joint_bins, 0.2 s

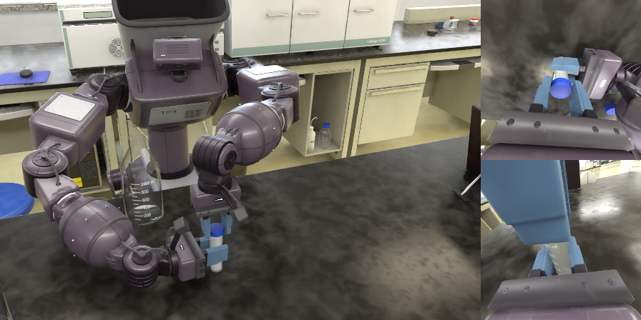R joints 113 56 -79 65 3 59 -106, 866 -58 56, -8 100 -6, 100 8 0, 25. L joints 140 29 -82 51 -83 91 -129, 867 -65 118, 1 0 -100, -3 -100 0, 34. Torso joints 44. Camera 1565 -282 683, -82 32 -48, 35 94 2

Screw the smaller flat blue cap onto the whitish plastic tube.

128 128 128 128 128 128 128 0 128 129 128 130 128 127 121 66 128
